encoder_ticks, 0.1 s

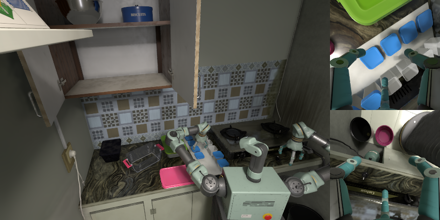R joints 138 77 -108 120 -120 141 81, 325 -401 1014, 0 0 -100, 0 100 0, 118, tips 0 -67 147, 58 34 146, -58 34 146. L joints 114 38 -104 105 -122 100 50, 551 200 961, 33 9 -94, 91 24 34, 98, tips 0 57 146, 50 -29 147, -50 -29 147. Torso joints 245. Base. Camera -636 398 1864, 90 6 -43, 4 -100 -4
3622,2920,816,3412,680,3650,2972,118,0,-67,147,58,34,146,-58,34,146,3350,2479,868,3243,660,3186,2615,98,0,57,146,50,-29,147,-50,-29,147,245,0,0,2048

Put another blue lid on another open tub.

3621,2920,816,3411,681,3649,2972,118,0,-68,146,58,33,146,-58,33,146,3297,2486,859,3269,620,3151,2663,99,0,57,146,49,-29,147,-49,-29,147,245,0,0,2048
